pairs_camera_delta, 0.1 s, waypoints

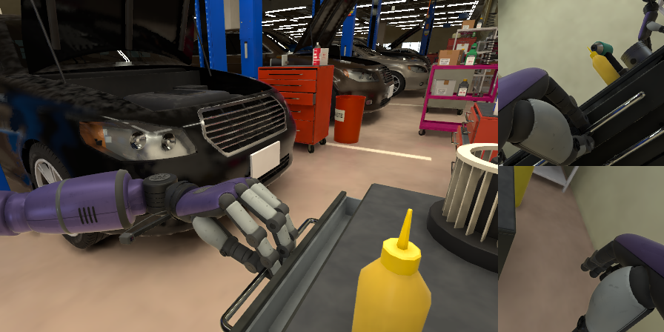R 285 338 -292, 3 93 37, 96 -13 26, 168, tips 26 -18 216, 37 182 218, 7 183 219, -22 184 213, -49 181 180. L 43 181 490, 70 68 -23, -44 66 61, 0, tips 26 -69 217, 37 -92 219, 7 -93 218, -22 -96 213, -48 -93 192. Camera 1014, -3 -93 -37

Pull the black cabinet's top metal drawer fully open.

R: position x=+0 y=+0 z=+0 rotation rx=+0.0 ry=+0.0 rz=-0.1 | L: position x=-4 y=-1 z=+4 rotation rx=+0.0 ry=+0.4 rz=+0.7 grip=+1 thumb thumb_x=+3 thumb_y=-28 thumb_z=-11 index index_x=-1 index_y=+16 index_z=-6 middle middle_x=+0 middle_y=+7 middle_z=-3 ring ring_x=+1 ring_y=+6 ring_z=-2 little little_x=+0 little_y=+2 little_z=+0
